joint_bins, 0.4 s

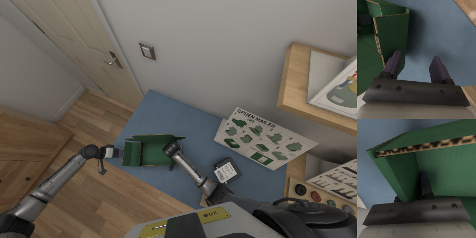R joints -5 -7 -34 92 -15 -98 43, 298 -18 23, -3 -16 -99, 17 97 -16, 20. L joints 17 60 -55 92 100 -55 -4, 351 326 80, -10 -61 -79, 13 78 -61, 64. Torso joints 629. Base. Head -12 69. Camera 215 -12 852, 36 -7 -93, -20 -98 0

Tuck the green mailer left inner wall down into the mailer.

128 128 128 128 128 128 128 52 125 120 127 146 125 134 145 173 128 128 128 128 128 128
